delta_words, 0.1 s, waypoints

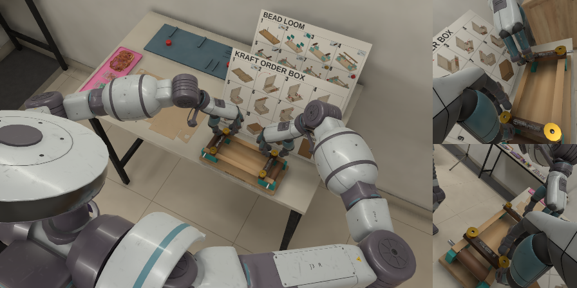R 146 1167 690, 0 100 1, -96 -1 29, 27, tips 21 35 153, 34 82 155, 9 82 154. L -22 1167 785, 0 100 0, -98 0 -20, 27, tips 22 -34 153, 34 -82 155, 9 -82 154. Base. Camera 2068, -4 85 53, 100 5 0

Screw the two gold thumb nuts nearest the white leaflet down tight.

R right 0 tipaway 0 close 11t500506500i500494500m500496500 L right 0 tipaway 0 close 10t500495500i500506500m500505501 B499500500
